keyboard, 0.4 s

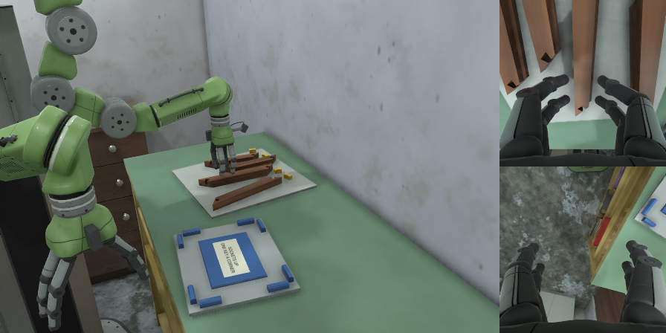R -265 448 536, 0 100 0, 73 0 69, 126, tips 18 -74 147, 18 74 147, -18 74 147, -18 -74 147. L -115 591 1282, 0 100 0, 35 0 -94, 42, tips 18 29 147, 18 -29 147, -18 -29 147, -18 29 147. Base. Camera 653, -2 42 91, 100 5 0

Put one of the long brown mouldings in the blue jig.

L> a2 f13 w2
